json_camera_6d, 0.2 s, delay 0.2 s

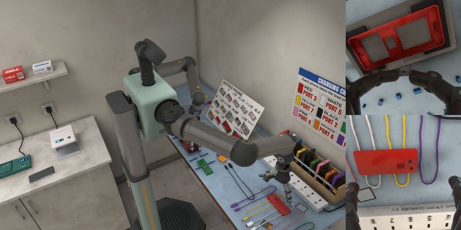R 516 364 1353, 10 80 60, -43 -51 75, 126, tips 0 -76 145, 23 103 129, 0 74 147, -23 103 129. L 141 161 1761, 4 81 59, -1 -59 81, 12, tips 0 17 129, 23 -98 134, 0 -13 131, -23 -100 131. Base. Camera 2066, -10 -80 -59
{"right": {"position": [0.516, 0.364, 1.353], "rotation": [-0.897, 0.329, -0.297, -0.432, -0.506, 0.746], "gripper": 0.126, "thumb": [0.000, -0.076, 0.145], "index": [0.023, 0.103, 0.129], "middle": [0.000, 0.074, 0.147], "ring": [-0.023, 0.103, 0.129]}, "left": {"position": [0.141, 0.161, 1.761], "rotation": [-0.999, 0.040, 0.012, -0.014, -0.587, 0.810], "gripper": 0.012, "thumb": [0.000, 0.017, 0.129], "index": [0.023, -0.098, 0.134], "middle": [0.000, -0.013, 0.131], "ring": [-0.023, -0.100, 0.131]}, "base": [0.000, 0.000, 0.000]}

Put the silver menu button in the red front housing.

{"right": {"position": [0.516, 0.364, 1.353], "rotation": [-0.897, 0.329, -0.297, -0.432, -0.507, 0.746], "gripper": 0.126, "thumb": [0.000, -0.075, 0.145], "index": [0.023, 0.102, 0.129], "middle": [0.000, 0.074, 0.147], "ring": [-0.023, 0.102, 0.129]}, "left": {"position": [0.123, 0.166, 1.750], "rotation": [-0.807, -0.311, 0.502, 0.585, -0.530, 0.614], "gripper": 0.010, "thumb": [0.000, 0.016, 0.128], "index": [0.023, -0.101, 0.131], "middle": [0.000, -0.011, 0.130], "ring": [-0.023, -0.101, 0.131]}, "base": [0.000, 0.000, 0.000]}
